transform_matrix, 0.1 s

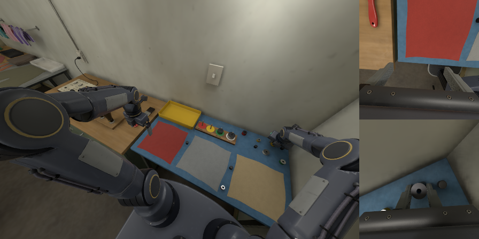R 671 -320 857, 40 -15 -90, -34 -94 0, 31. L 282 395 1027, 0 0 -100, 0 -100 0, 110. Base. Camera 42 37 1541, 58 31 -76, 47 -88 0
right matrix: 0.850 -0.342 0.401 0.671 -0.309 -0.940 -0.146 -0.320 0.426 0.000 -0.904 0.857; gripper: 0.031
left matrix: 1.000 0.000 -0.002 0.282 0.000 -1.000 -0.001 0.395 -0.002 0.001 -1.000 1.027; gripper: 0.110
base: 0.000 0.000 0.000

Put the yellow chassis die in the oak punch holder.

right matrix: 0.851 -0.342 0.399 0.671 -0.309 -0.940 -0.145 -0.320 0.425 0.000 -0.905 0.863; gripper: 0.000
left matrix: 1.000 0.000 -0.001 0.282 0.000 -1.000 -0.001 0.395 -0.001 0.001 -1.000 1.027
base: 0.000 0.000 0.001
